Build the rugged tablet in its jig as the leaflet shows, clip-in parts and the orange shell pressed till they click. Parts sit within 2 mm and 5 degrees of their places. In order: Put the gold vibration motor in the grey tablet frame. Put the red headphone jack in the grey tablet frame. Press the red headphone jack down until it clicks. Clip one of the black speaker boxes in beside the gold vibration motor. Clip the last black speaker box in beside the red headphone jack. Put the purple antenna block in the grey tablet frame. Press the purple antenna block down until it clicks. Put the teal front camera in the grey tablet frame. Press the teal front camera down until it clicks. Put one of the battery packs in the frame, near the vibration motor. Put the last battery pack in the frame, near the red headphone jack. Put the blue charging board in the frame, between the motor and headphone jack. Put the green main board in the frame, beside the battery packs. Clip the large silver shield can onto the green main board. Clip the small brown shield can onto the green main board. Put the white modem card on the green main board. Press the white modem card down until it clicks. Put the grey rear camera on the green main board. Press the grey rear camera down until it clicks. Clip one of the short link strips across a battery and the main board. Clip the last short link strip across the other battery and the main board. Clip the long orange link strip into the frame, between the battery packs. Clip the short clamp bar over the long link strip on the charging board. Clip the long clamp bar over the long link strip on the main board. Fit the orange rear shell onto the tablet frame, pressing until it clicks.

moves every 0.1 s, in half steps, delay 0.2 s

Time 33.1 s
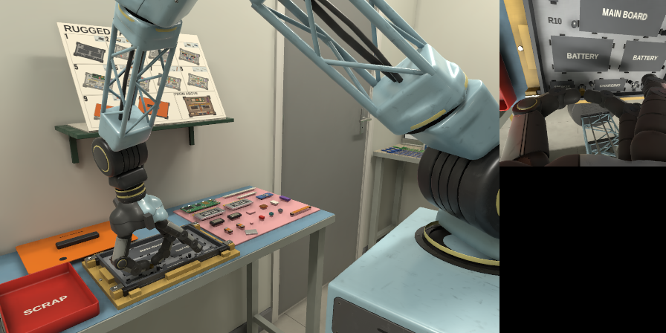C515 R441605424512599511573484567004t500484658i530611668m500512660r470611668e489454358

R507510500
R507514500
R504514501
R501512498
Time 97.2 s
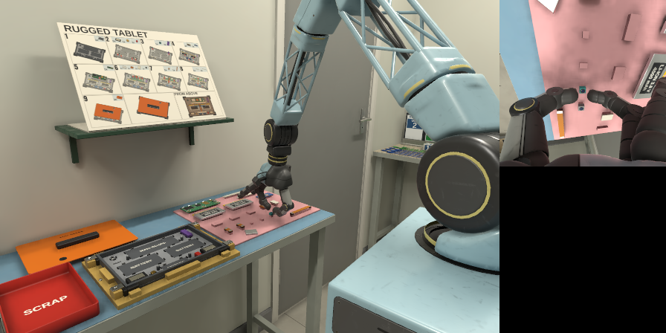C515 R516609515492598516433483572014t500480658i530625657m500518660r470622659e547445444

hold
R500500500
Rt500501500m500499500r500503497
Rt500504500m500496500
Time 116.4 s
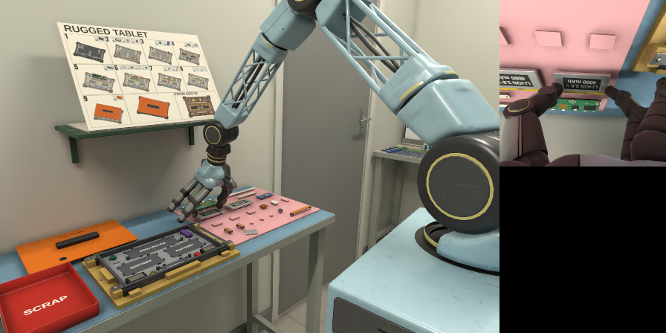C515 R463606517480595523426501433077t500453676i530625657m500553678r470624657e537456450

R501498498t500507499i500492506r500493506
R501496498i500492506m500488499r500492506
R502482497i500492506r500492506
R503466490i500492505r500492506
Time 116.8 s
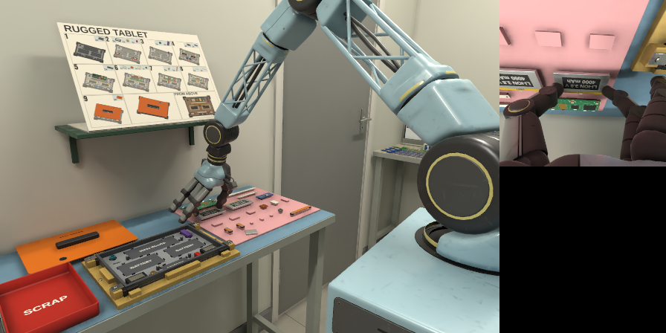C515 R463605517480595523426500433071t500452676i530617663m500546678r470618663e538456450

R492452473i500492505r500492505
R481450454498500499500i500492505r500492505
R467460430i500492505
R462474409497500498500i500492504r500494503
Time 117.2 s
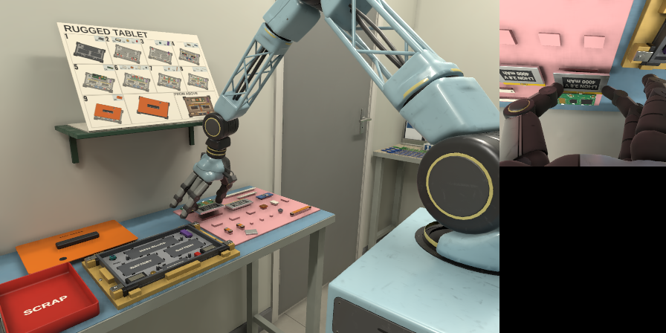C515 R462598513480595523426500433070t500452676i530608669m500546678r470607670e539451446

R459488399497500498500i500491504
R459494399497500498500
R460500398495500497500i500496502r500496502
R458498397
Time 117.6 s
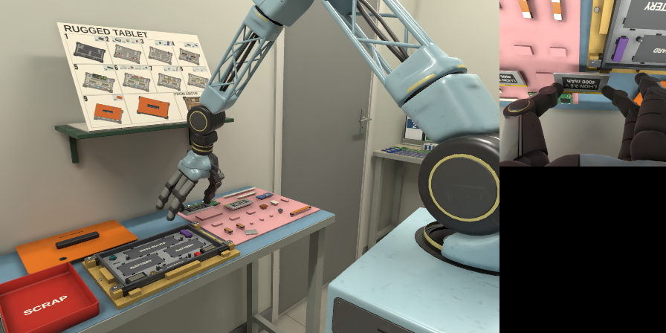C515 R453593491481596521426500433070t500452676i530596675m500546678r470600674e533443433

R461500396496498495500i500499501r500496502
R460498398495498497500
R458498397495500497500
R458500397497500498500
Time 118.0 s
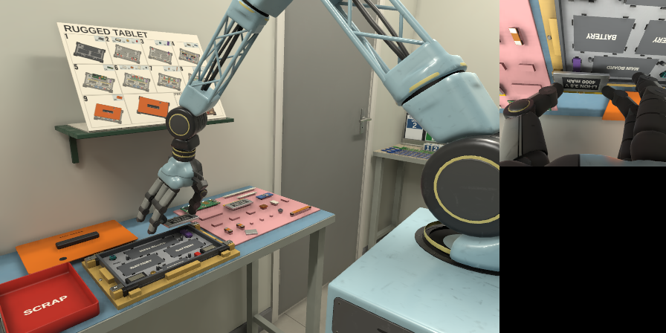C515 R445593470483597518426500432070t500452676i530595676m500546678r470597676e526441422

R459502395497498498500
R463504400497498498500
R465506411497500498500
R468512424497500498500
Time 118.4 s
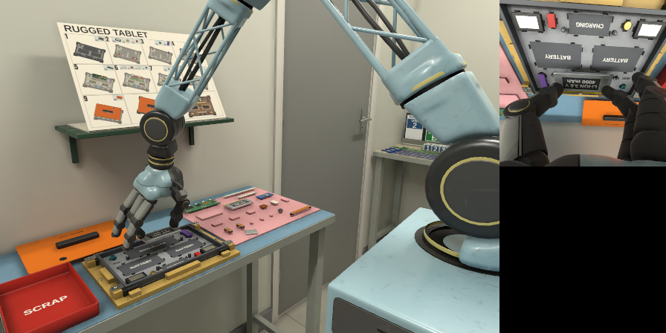C515 R437594450484597516427499432070t500452676i530595676m500546678r470596676e521439414

R478518445
R487520464
R496514482
R499504494
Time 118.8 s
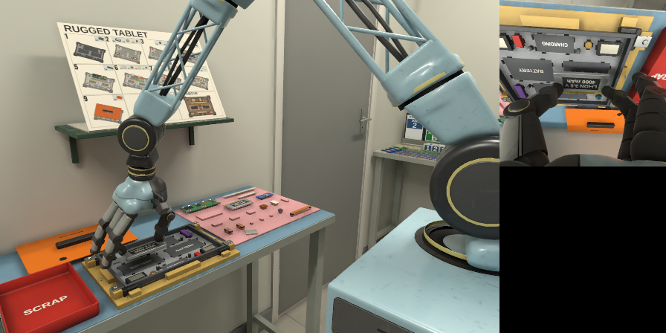C515 R432597435486598515427500432070t500452676i530595676m500546678r470596676e513441406

hold
hold
R499508502
R499516502
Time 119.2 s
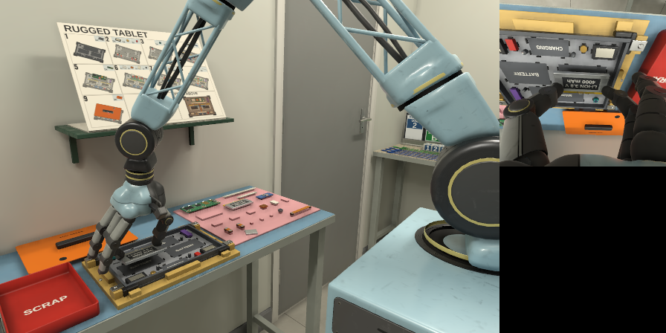C515 R431598435486598515427499432070t500452676i530595676m500546678r470596676e513441406

R497522500
R498522499
R500520500
R500516500
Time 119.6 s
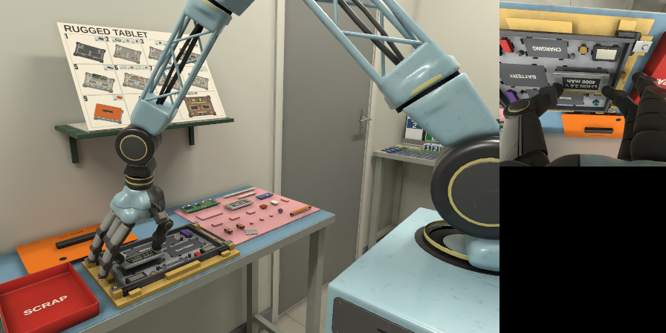C515 R431602435486598514427499432070t500452676i530595676m500546678r470596676e510443406

R500514500
R500512500
hold
hold
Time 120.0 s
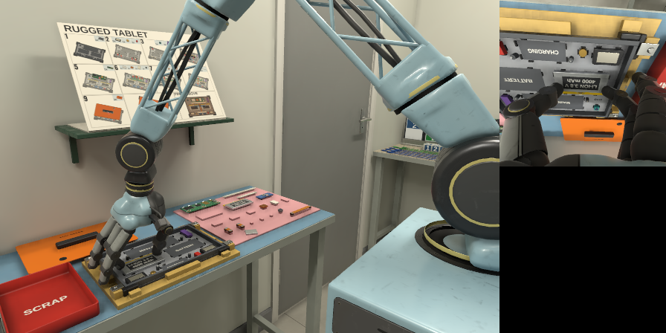C515 R431604435485598515427499432071t500452676i530595676m500546678r470596676e508445406

R502504501500500500500t500507499i500503499m500491499r500501499
R502498501t500501500i500514493m500497500r500513493
R502494501t500495500i500521487m500505500r500521487
R500490500t500492500i500524484m500507500r500521486
R500482500i500516489m500508500r500516489
R500476500i500510492m500505500r500511491
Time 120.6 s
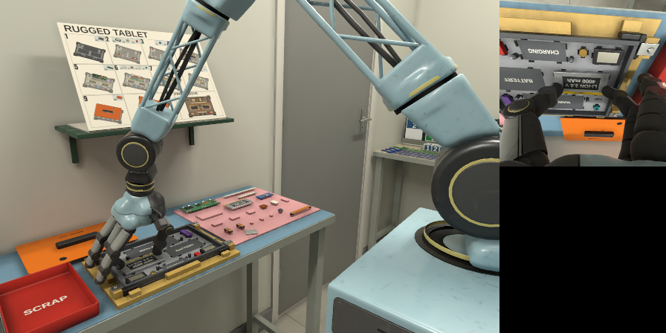C515 R431604435485598515427499432071t500451676i530607670m500546678r470607670e509444406

R500476500t500498500m500502500
R500484500i500502498
R500492500i500505496r500501499
hold
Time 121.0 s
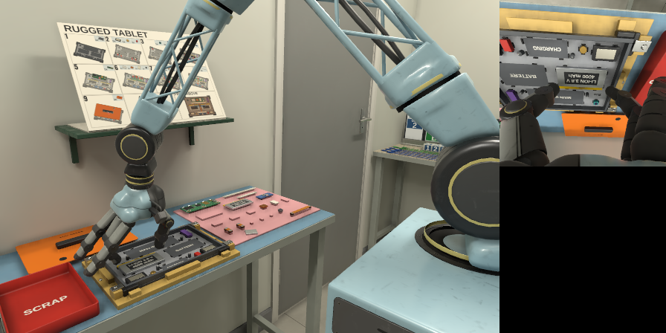C515 R431600435485598515427499432085t500445676i530621660m500553678r470624658e512442406

Ri500503497
hold
R500498503t500501500m500498500
R506488509t500504500i500498501m500495500r500499501
